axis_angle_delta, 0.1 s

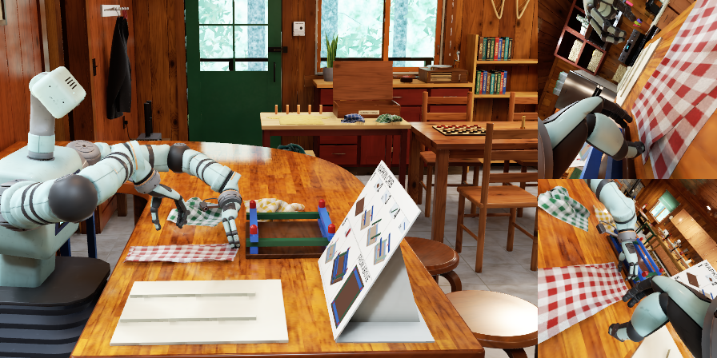R 405 -111 1111, 0 0 -100, 87 50 0, 40, tips 12 13 104, 18 65 105, 3 66 106. L 556 1 1020, 25 -32 -91, -3 94 -34, 36, tips 13 -17 105, 17 -66 106, 3 -66 105. Base. Camera 695 -1695 1626, -3 97 -24, 100 3 0

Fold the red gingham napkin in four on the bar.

right position: 0.0 0.0 0.0; rotation: -0.98 0.18 -0.12 0.1; gripper: 4.0; thumb: 0.0 0.0 0.0; index: 0.0 0.0 0.0; middle: 0.0 0.0 0.0
left position: 0.1 0.7 -0.2; rotation: -0.83 -0.46 0.33 0.1; gripper: 4.3; thumb: 0.1 0.7 0.0; index: 0.0 0.0 0.0; middle: 0.0 0.0 0.0
base: 0.0 0.0 0.0
